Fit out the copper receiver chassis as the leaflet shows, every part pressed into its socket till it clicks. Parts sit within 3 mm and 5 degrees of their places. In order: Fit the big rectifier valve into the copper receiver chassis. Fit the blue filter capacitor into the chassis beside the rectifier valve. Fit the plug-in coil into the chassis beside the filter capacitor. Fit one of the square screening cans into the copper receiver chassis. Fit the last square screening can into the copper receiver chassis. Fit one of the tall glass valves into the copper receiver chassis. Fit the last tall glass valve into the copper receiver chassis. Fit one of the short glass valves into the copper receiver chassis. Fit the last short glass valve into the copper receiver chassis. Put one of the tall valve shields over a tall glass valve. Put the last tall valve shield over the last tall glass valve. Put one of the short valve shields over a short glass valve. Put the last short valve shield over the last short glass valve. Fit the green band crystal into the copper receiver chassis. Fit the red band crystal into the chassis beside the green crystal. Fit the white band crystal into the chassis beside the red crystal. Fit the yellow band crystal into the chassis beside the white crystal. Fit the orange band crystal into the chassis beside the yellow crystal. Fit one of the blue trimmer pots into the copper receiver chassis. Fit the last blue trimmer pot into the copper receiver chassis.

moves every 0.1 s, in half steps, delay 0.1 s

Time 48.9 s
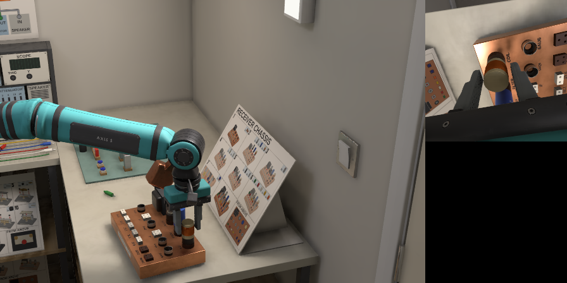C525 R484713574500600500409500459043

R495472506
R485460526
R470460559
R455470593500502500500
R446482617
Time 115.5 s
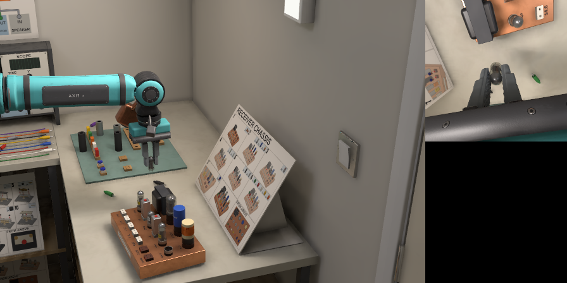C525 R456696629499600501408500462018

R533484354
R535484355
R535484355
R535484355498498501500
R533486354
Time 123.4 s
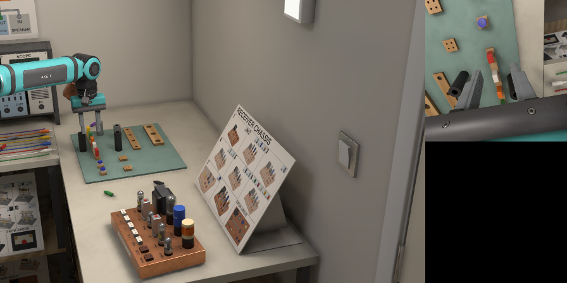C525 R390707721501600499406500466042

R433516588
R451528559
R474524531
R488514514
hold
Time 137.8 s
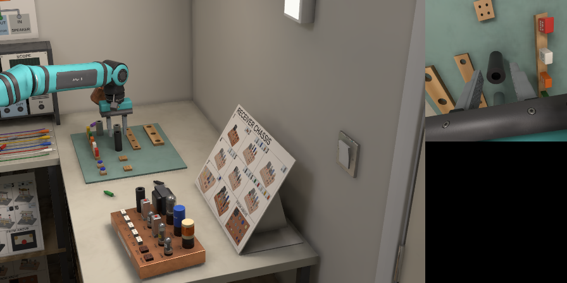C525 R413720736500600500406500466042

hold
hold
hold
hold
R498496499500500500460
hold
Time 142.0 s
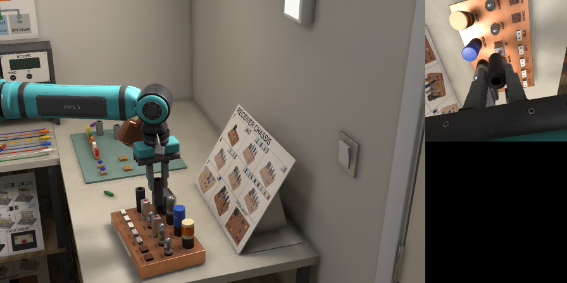C525 R466689582500600500409500459026

R508538464
hold
hold
hold
hold
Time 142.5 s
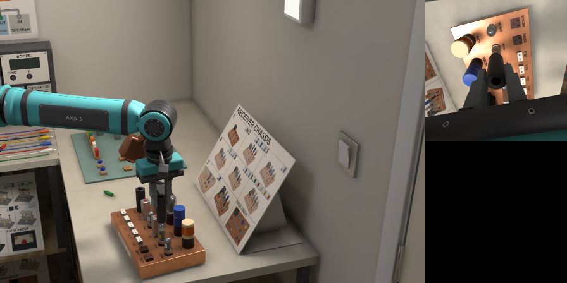C525 R467695576500600500409500458026

hold
R498502499
R498506499
R498510499
R498512499
R498512499
R498512499
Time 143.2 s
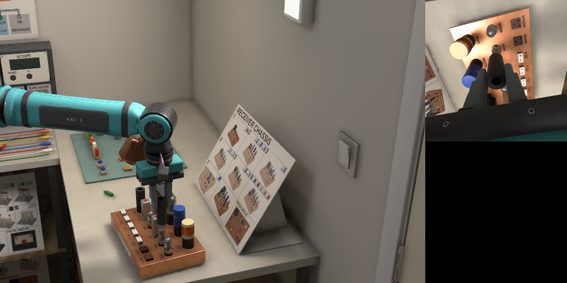C525 R467697576500600500409500458026

R498512499
R498512499
R498512499
R498512499
R498512499
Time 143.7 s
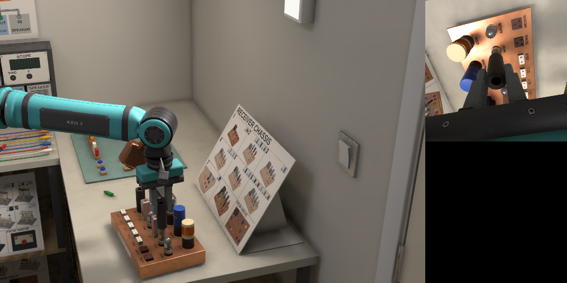C525 R467700576500600500409500458026

R498512499
R498512499
R498512499
R498514499
R499514498
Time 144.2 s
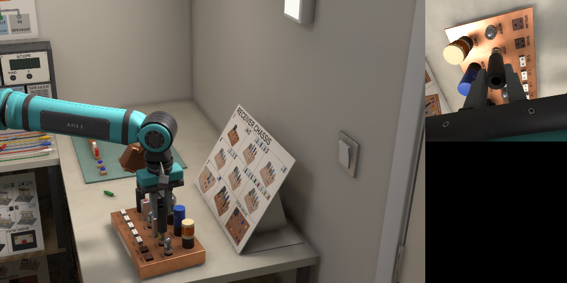C525 R467703576500600500409500458026

R499512498
R499512498
R498512499
R498512499
R498512499
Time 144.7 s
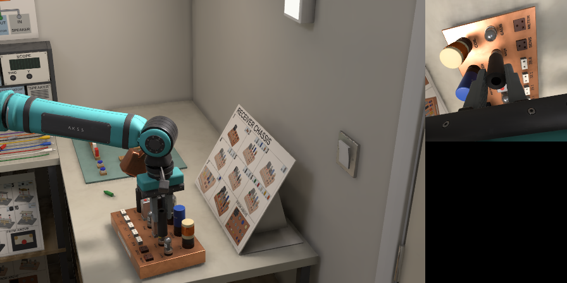C525 R467706576500600500409500458026

R498512499
R498512499
R498512499
R498512499
R498512499
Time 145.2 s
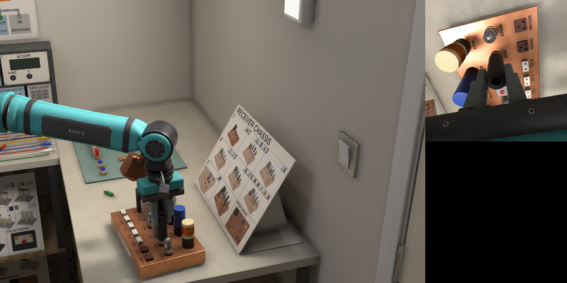C525 R467709576500600500409500458026

R498512499
R499514498
R498514499
R498514499
R498512499
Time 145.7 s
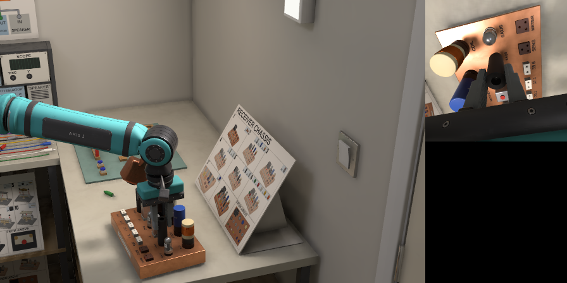C525 R467712576500600500409500458026

R499512498
R499514498
R499518498
R499522498
R499528498
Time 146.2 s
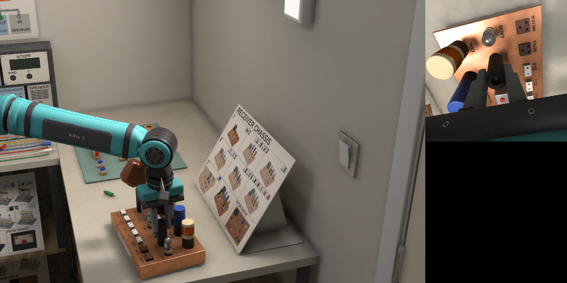C525 R467713576500600500409500458026

R499530498
R499534498
R499498498
hold
hold
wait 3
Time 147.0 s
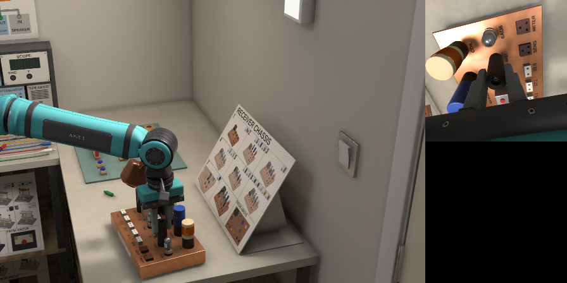C525 R467714576500600500409500458026

R498498499
hold
hold
hold
R498498499500500500516
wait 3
R498490501
R495474504
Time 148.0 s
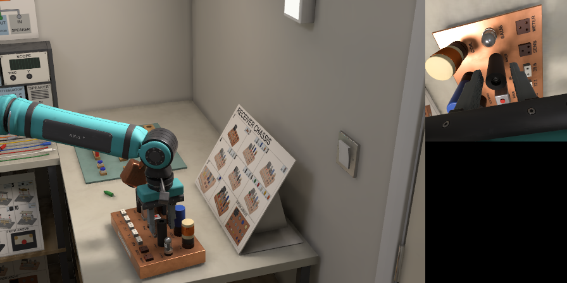C525 R467713576500600500409500458042

R487462521
R473460554
R456468589500502500500
R443480616
R437492628
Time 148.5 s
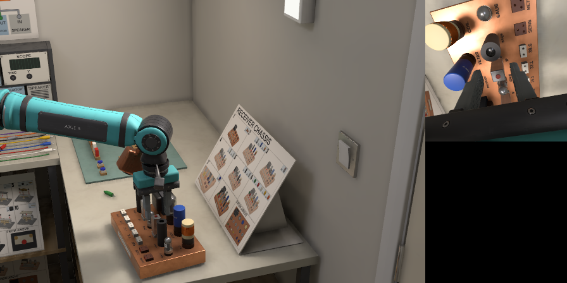C525 R461707588500600500409500459042

R434498633500502500500
R434500633
R434500633502502499500
R434500633
R434500633
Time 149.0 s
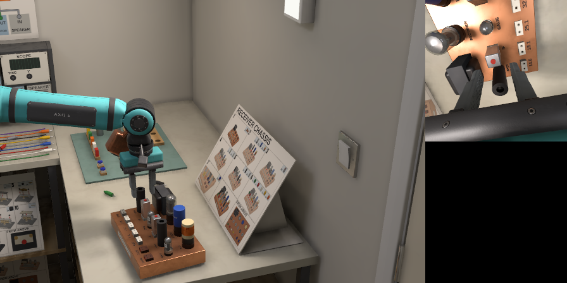C525 R449707615500600499408500460042

R434502633
R435502635502502499500
R435502635
R435502635502502501500
R435500635502502501500
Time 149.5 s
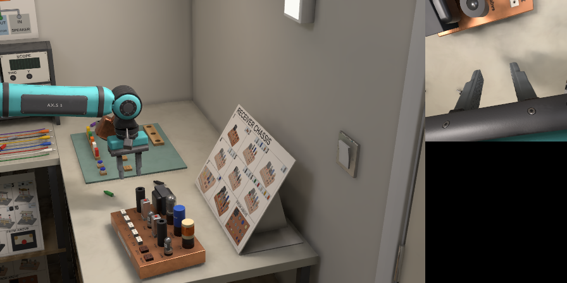C525 R436708643501600499408500461042

R433500636
R433500636
R433500636
R434500633502502501500
R434502633
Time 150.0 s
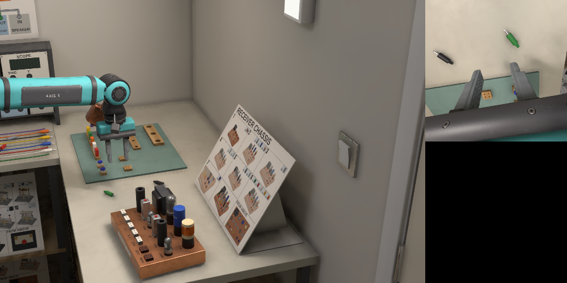C525 R423708671500600499407500462042

R434502633
R435502635
R435500637502502499500
R438500638
R442500639
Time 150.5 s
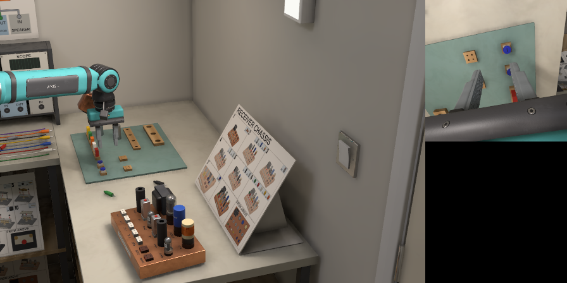C525 R410709698501600499407500464042

R447500642502502501500
R452502642
R456502643
R459502644
R461502646
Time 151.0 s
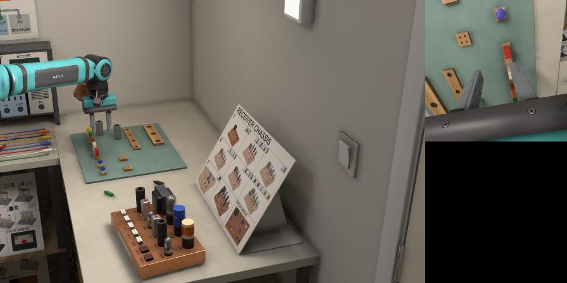C525 R400710727500600499406500465042

R461502646502502499500
R463502645
R462504643
R463510639501502502500
R467518623
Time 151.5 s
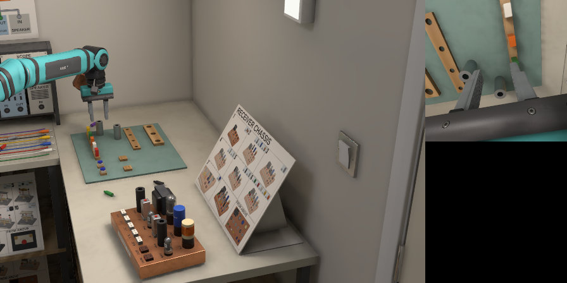C525 R393711757500600500406500466042

R476528591
R484530557502500499500
R491520526
hold
hold
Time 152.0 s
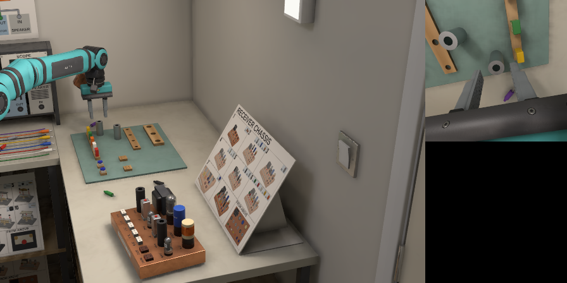C525 R390716769500600500406500466042

hold
R498510499
R498520499
R499534498
R500544500
R499544498
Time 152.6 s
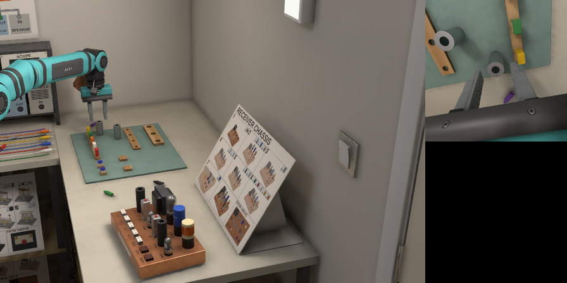C525 R390720770500600500406500466042

R498536499
R498522499
hold
hold
hold
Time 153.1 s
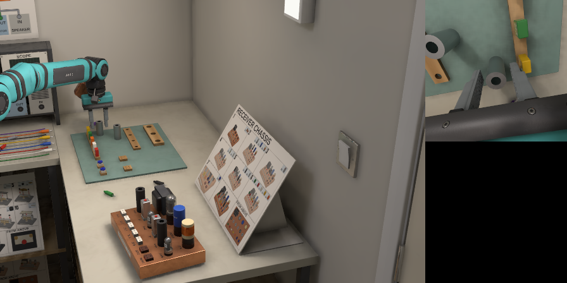C525 R390726770500600500406500466042

hold
R498496499500500500460
R498496499500500500460
R498496499500500500460
R497498497500500500474
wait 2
R499486498
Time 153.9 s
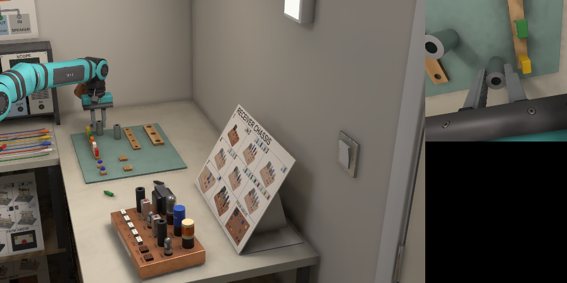C525 R390726770500600500406500466026

R499468498
R503440489
R508412472
R520402444
R532410413500498500500
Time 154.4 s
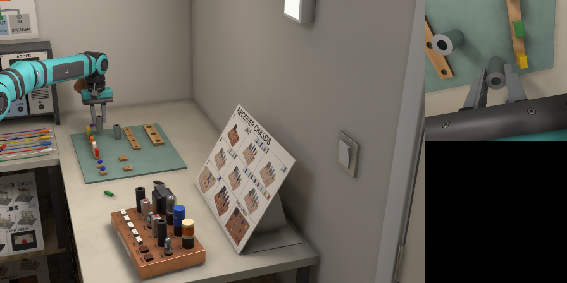C525 R391716767500600500406500466026

R543434387
R548460370
R550474363
R551482361499498498500
R551484359
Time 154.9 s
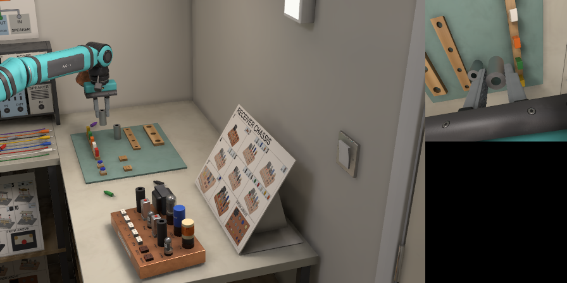C525 R400706744500600500406500465026

R551486359
R551486359
R553486360498498501500
R553486360
R553486360
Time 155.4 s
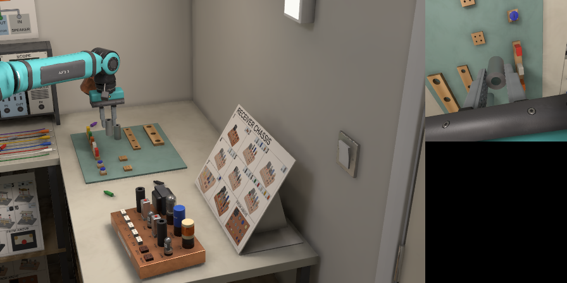C525 R411703716500600501407500464026

R551488359499498498500
R551486359499498498500
R553486358
R553486360
R553488360498498499500
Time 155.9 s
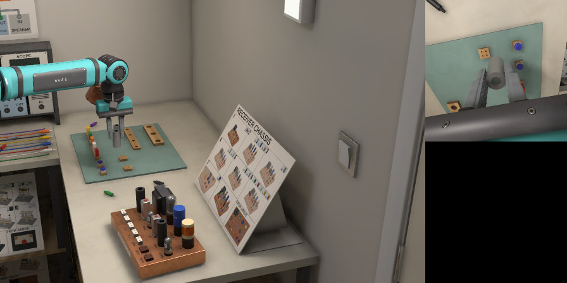C525 R422701687500600501407500463026

R553486358
R553486358
R553486358
R553488358498498499500
R553488360
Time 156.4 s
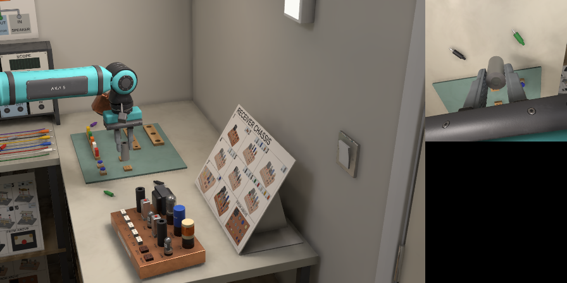C525 R433699659500600501408500462026

R553486358
R553486358
R555486358498498501500
R555486358
R555488358
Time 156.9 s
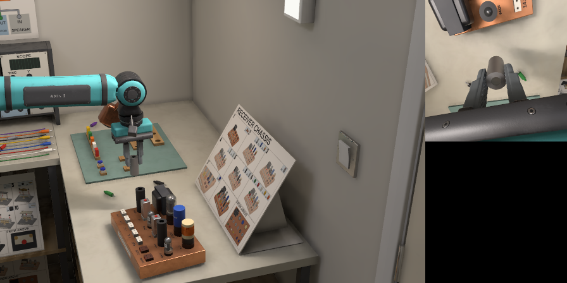C525 R444696631500600501408500460026

R553488358498498499500
R552498363
R550514370
R541532393
R526544429
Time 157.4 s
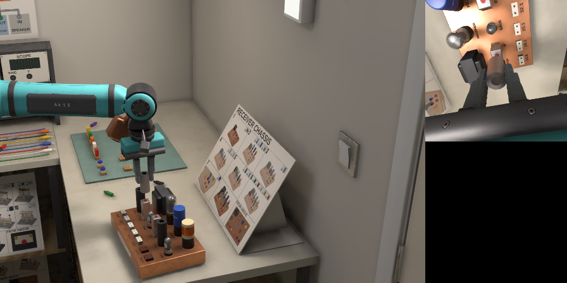C525 R455697603500600501409500459026

R514542462
R504528484
R500512494
hold
hold
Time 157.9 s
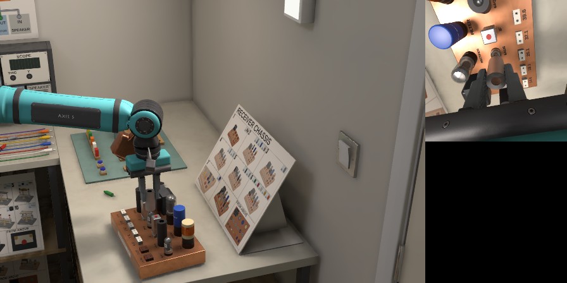C525 R457703597500600500409500459026

hold
R498502499
R498506499
R498510499
R499512498
R498512499
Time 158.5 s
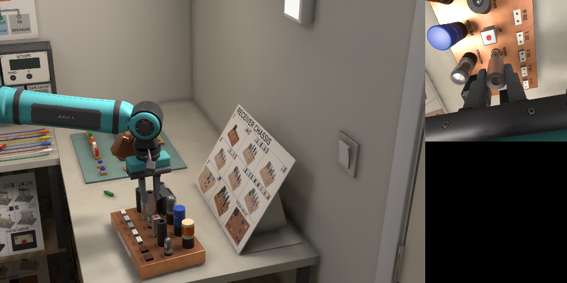C525 R458705597500600500409500459026

R498512499
R498512499
R498512499502498499500
R499512498
R499512498
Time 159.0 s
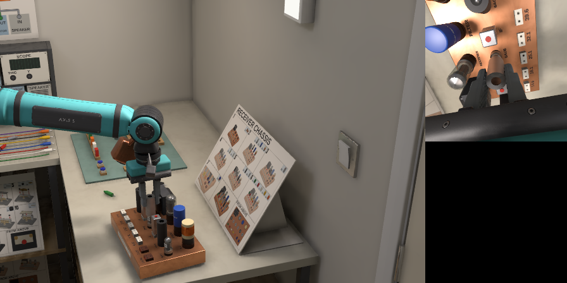C525 R458708597500600500409500459026

R498512499500500500500
R498512499
R497510497
R497510497
R498512499
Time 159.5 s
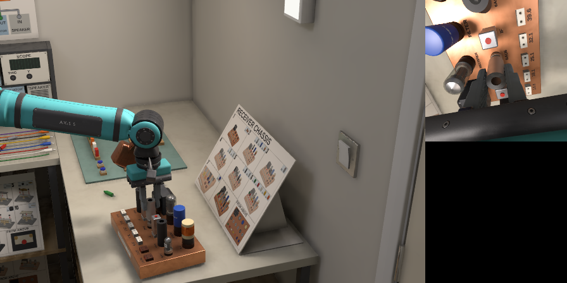C525 R458711597500600500409500459026

R498512499
R499512498
R499512498
R498512499
R498512499
